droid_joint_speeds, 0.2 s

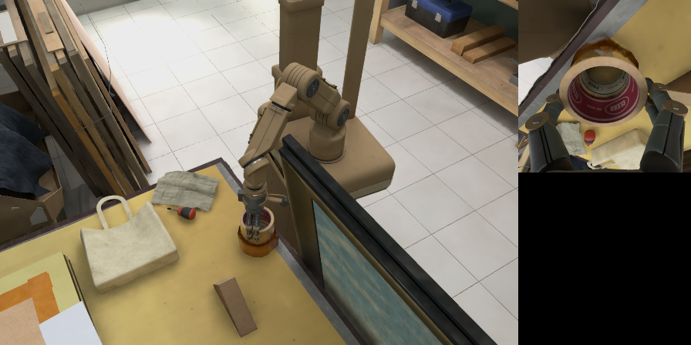R joints 63 32 104 -13 50 -45, 205 -281 93, 1 0 -100, 85 -52 1, 86, tips 0 -52 122, 10 49 123, -10 48 123. Torso joints 415. Camera 892 -524 1066, -64 24 -73, 37 93 -2

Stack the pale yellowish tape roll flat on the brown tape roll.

[0.02, 0.09, 0.04, 0.09, -0.17, 0.00, 0.33, 0.000, 0.000, 0.000, 0.000, 0.000, 0.000, 0.000, 0.000, 0.000, 0.000]
